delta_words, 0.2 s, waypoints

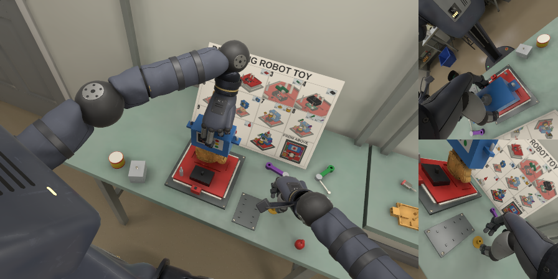R 233 741 336, 0 100 0, 0 0 100, 28, tips 15 26 124, 24 68 126, 6 69 125, -10 40 66, -22 39 60. L 44 615 489, 10 97 21, 36 -23 90, 53, tips 15 -12 124, 24 -81 125, 6 -81 125, -10 -42 56, -22 -42 51. Base. Camera 1591, 4 80 60, 100 -5 0

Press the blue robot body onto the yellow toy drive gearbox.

R left 2 away 3 ccw 1 open 1t500500500i500500500m500500500r500500500l501500500 L left 3 away 1 close 15t502468493i499517497m499517496r500500500l500500500 B500500498
